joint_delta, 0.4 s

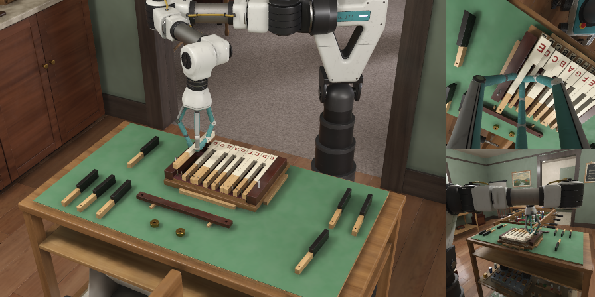R joints 93 105 -91 138 86 -92 -27, 314 -496 86, -1 -6 -100, 50 86 -6, 9, tips 0 -15 199, 4 7 197, -5 7 197. Torso joints 342. Base. Camera 1845 -456 1072, -84 2 -54, 4 100 -3

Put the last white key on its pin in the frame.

R492501492503483511503491t500515495i490489495m510491496 B500500500
